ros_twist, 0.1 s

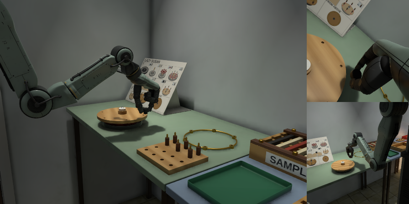R 625 -73 92, 1 -1 -100, 100 -1 1, 14, tips 19 32 148, 21 77 150, 8 52 78, -13 50 69. Base. Camera -20 -947 380, 60 77 -23, 79 -62 1

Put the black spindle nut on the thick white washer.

twist: {linear: {x: -0.069, y: 0.192, z: 0.080}, angular: {x: -0.01, y: 0.00, z: 0.71}}
gripper: {position: 0.000}
thumb: {thumb_x: 0.000, thumb_y: 0.000, thumb_z: 0.000}
index: {index_x: 0.000, index_y: 0.000, index_z: 0.000}
middle: {middle_x: 0.000, middle_y: 0.000, middle_z: 0.000}
ring: {ring_x: 0.000, ring_y: 0.000, ring_z: 0.000}
cmd_vel: {linear: {x: 0.000, y: 0.000}, angular: {z: 0.00}}
